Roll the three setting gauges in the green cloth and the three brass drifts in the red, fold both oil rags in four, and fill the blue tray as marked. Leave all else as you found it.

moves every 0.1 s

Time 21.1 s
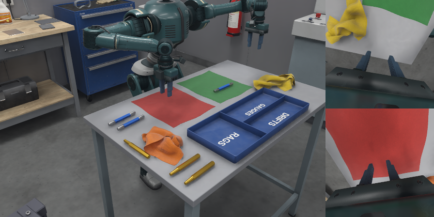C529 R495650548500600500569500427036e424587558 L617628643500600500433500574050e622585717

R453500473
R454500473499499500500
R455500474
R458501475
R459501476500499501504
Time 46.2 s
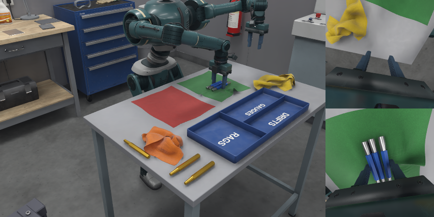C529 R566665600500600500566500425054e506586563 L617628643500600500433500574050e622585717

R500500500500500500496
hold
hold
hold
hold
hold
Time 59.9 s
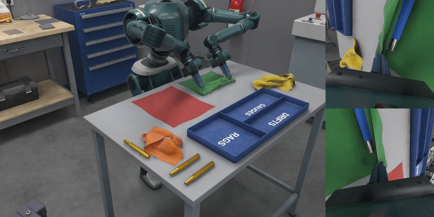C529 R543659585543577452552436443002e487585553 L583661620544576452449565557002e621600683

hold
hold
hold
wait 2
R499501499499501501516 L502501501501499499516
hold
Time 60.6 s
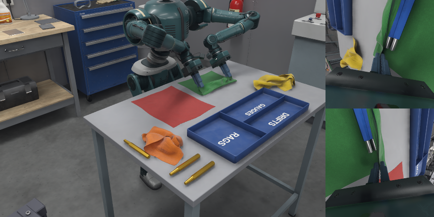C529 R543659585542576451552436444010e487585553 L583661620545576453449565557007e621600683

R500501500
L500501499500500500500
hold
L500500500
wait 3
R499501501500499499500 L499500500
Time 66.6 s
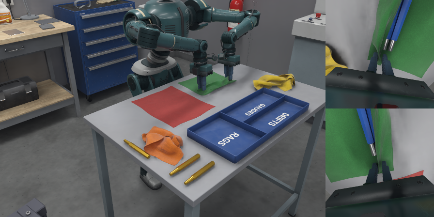C529 R544663587510599489566486427010e481585551 L582663619507600493433510574010e621598683

hold
hold
hold
R500500500500500500495 L500500500500500500495
hold
hold
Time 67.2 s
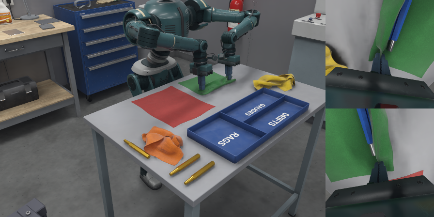C529 R544662587510599489566486427002e481585551 L582663619507600493433509574002e621598683

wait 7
R500499500 L500499501
R500497501 L499497502499500500500
R499494501 L498494503498500499500
R498491502 L497491504
R497490503 L495490506498500498500
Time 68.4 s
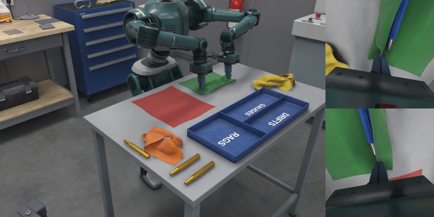C529 R543660587510599489566486427002e481584551 L581661620508599491433511574002e621597684

R496489504 L495490507498500498500
R496490504 L494490508498500499500
R496491504 L494491508499500499500
R495492504 L494492508
R495493505500500501500 L494493508
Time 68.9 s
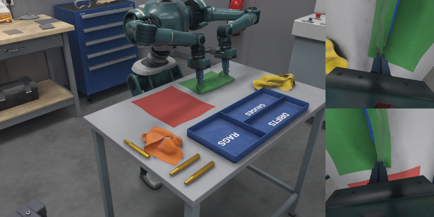C529 R541655589511599489567485427002e479581551 L578656624509599489433514573002e622595686

R495494506 L494494508
R494494506 L493494508
R494494506 L494494508
R494494506 L494495508
R494495506e500493502 L494495508
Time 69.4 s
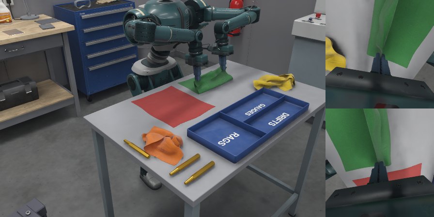C529 R538652593510599489567485427002e478579551 L575653628510599489433515573002e622593687

R494495506 L494495507
R494495506 L494495506
R495494505 L494495506
R495494505 L495495507
R495495506 L495495507e500493501
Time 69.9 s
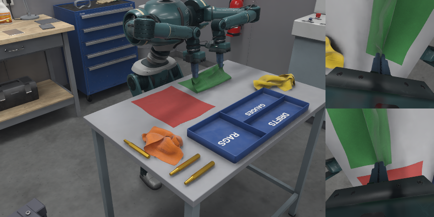C529 R535649595510599489567485427002e477577552 L571650631510599489434515573002e622592687

R495495506 L495495506
R495495505 L495495506
R495495505 L495495506
R496495505 L495495506
R496495504 L496495505
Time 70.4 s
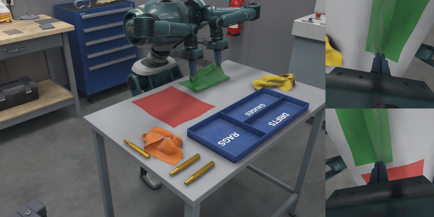C529 R533646598510599489567485427002e477575552 L569647634510599489433515573002e622590687

R496496504 L496496504
R497497503 L497496503
R498498502 L497497503
R498498502
L499499501
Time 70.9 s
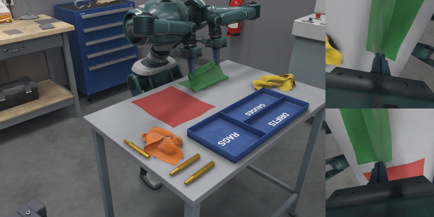C529 R532645600510599489567485427002e477574552 L567646636510599489433515573002e622589687

hold
hold
hold
hold
R499499501 L499500502
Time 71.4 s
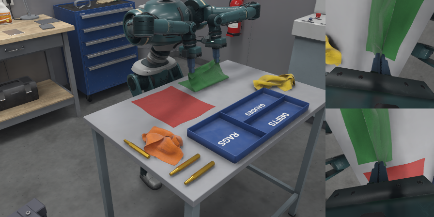C529 R531645600510599489567485427002e477574552 L567645636510599489434515573002e622588687

R498499502 L498499503
R497497503499500500500 L497498504
R497496503 L497496504
R497495503 L498495503
R498494501 L499494502
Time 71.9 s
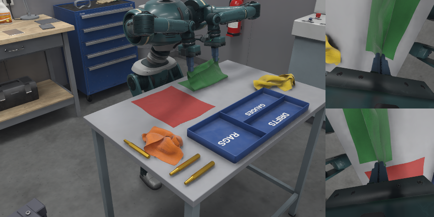C529 R530643601510599489567485427002e477573553 L566644638510599489434515573002e622588687

R501493498499500500500 L502493499499500499500
R505492494497500499500 L505492495497500498500
R508493491497500498500 L508492491497500497500
R511494488497500497500 L511493488497500497500
R513495485496500496500 L513495484496500496500
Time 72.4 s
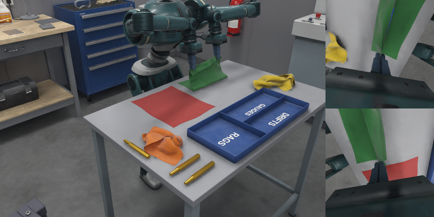C529 R533639598513598485566480428002e476571553 L569640635513598485434520573002e622586687

R514496484496500496500 L516496482496500496500
R515497483496500496500 L518497480496500496500
R516498482496500496500e500497501 L519497479496500497500
R517500481495500496500 L519499479495500496500
R517501481494500496500 L518501480495500495500
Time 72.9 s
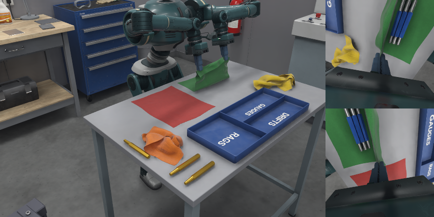C529 R541638589520596478564470429002e476570553 L578639624520596478436530571002e622586688

R517505481494500495500 L518505480494500495500
R517508481494500495500 L517508480494499495500
R517511482494500495500 L517511481494499494500
R516512482494500494500 L515512483494500494500
R514514484495500495500 L514514484495500495500e499505496
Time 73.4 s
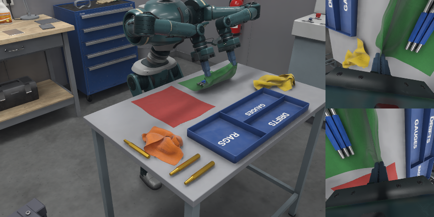C529 R550642580528591468561458433002e478574553 L587643615528591468439543567002e622589687

R513515486496500496500 L513515485496500496500
R512516487496500496500 L512516486496500496500
R511516488496500496500 L511517488496500496500
R509517490496500497500 L509517490496500496500
R508515492496500497500 L508517491497500496500
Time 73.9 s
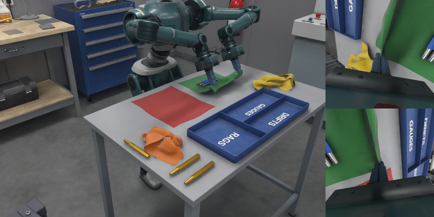C529 R556651573534586462558449436002e481580552 L593652608534586462442551563002e622594686

R506515494496500496500 L506516493497500496500
R505513495497500496500e504506500 L505516495497499496500
R504512497497500497500 L504515496497499496500
R502510499498500498500 L503514498
R500510502 L501512501
